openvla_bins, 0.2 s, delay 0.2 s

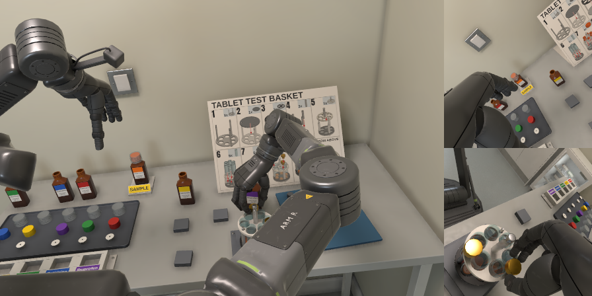R 83 150 928, 11 85 51, -90 30 -30, 25, tips 15 27 124, 24 67 125, 6 67 125, -10 40 66, -22 39 60. L -234 -38 727, 12 85 51, -2 52 -85, 96, tips 15 12 123, 21 -106 124, 4 -106 125, -13 -107 122, -28 -104 102. Base. Camera 721, -11 -85 -51

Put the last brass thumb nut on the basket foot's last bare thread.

128 128 128 128 124 126 65 128 128 128 128 128 128 128 128 128 128 128 128 128 128 128 128 128 128 128 128 128 255 128 128 128 128 128 128 128 128 128 128 128 128 128 128 128 128 128 128
